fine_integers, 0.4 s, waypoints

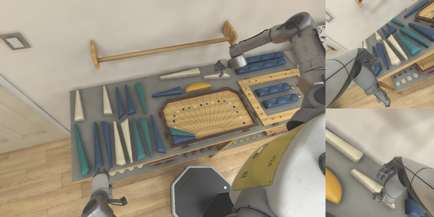R 539 -605 891, -3 2 -100, 86 -51 -3, 44, tips 14 20 134, 25 81 135, 7 81 135, -11 81 131. L 481 398 974, 0 0 -100, -91 42 0, 104, tips 9 10 133, 25 -112 135, 6 -113 135, -11 -113 131. Base. Camera 279 302 1839, 31 -37 -88, -71 -70 4
53944,-60461,89093,-27062,-15397,286,4442,1361,2039,13409,2474,8100,13529,672,8101,13516,-1117,8143,13142,48098,39768,97416,-16857,26494,-44,10370,876,995,13308,2488,-11243,13486,649,-11259,13531,-1136,-11320,13131,0,0,0

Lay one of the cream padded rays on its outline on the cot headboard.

54412,-62664,88984,-27100,-15735,18,4448,1349,2059,13407,2476,8091,13529,672,8149,13589,-1118,8132,13141,48082,39779,97383,-16862,26501,-55,10370,877,987,13310,2492,-11248,13484,651,-11253,13532,-1136,-11318,13131,6,-23,-2
